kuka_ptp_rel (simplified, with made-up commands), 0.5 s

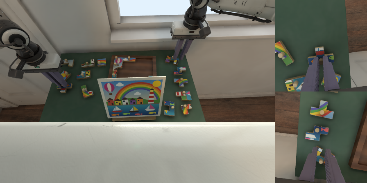R joints 91 29 -106 71 -84 76 -140, 564 -196 70, 0 0 -100, -2 100 0, 19. L joints 93 64 -113 104 -94 70 -136, 432 344 35, 0 0 -100, -6 100 0, 10. Torso joints 331. Base. Head 0 62. Camera 134 0 521, 47 0 -88, 0 -100 0

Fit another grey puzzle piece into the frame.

R: PTP_REL {A1 0.25, A2 1.93, A3 -0.30, A4 3.46, A5 -0.61, A6 -0.40, A7 1.54}
R: GRIP(27.0)
L: PTP_REL {A1 4.44, A2 -5.70, A3 1.79, A4 -1.78, A5 4.38, A6 4.64, A7 25.39}
L: GRIP(0.2)
